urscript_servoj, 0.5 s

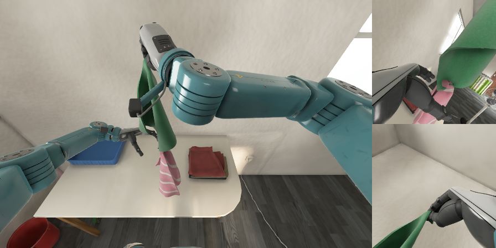R joints 89 13 -75 121 3 -82 77, 457 89 902, 77 35 -53, 48 23 85, 0, tips 15 46 121, 22 55 126, 6 54 124. L joints 60 31 -81 37 -24 72 143, 492 161 525, -52 -74 -43, -82 57 0, 90, tips 15 6 124, 21 -100 125, 4 -99 126. Torso joints 748. Base. Head 0 42. Camera 93 0 1012, 74 0 -67, 0 -100 0
servoj([1.5535, 0.2346, -1.3173, 2.1080, 0.0557, -1.4336, 1.3524]) # right
rq_move(255) # right
set_thumb([0.015, 0.046, 0.121]) # right
set_index([0.022, 0.055, 0.126]) # right
set_middle([0.006, 0.054, 0.124]) # right
servoj([1.0440, 0.5367, -1.4206, 0.6426, -0.4207, 1.2583, 2.5028]) # left
rq_move(15) # left
set_thumb([0.015, 0.006, 0.124]) # left
set_index([0.021, -0.100, 0.125]) # left
set_middle([0.004, -0.099, 0.126]) # left
set_torso([0.748])
set_base([0.000, 0.000, 0.0000])
set_head([-0.0002, 0.7345])

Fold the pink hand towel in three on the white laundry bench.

servoj([1.2090, 0.0856, -1.0190, 2.1090, -0.0867, -1.4300, 0.9532]) # right
set_thumb([0.020, 0.076, 0.104]) # right
set_index([0.019, 0.030, 0.112]) # right
set_middle([0.005, 0.044, 0.118]) # right
servoj([1.0439, 0.5389, -1.4206, 0.6483, -0.4207, 1.2557, 2.5040]) # left
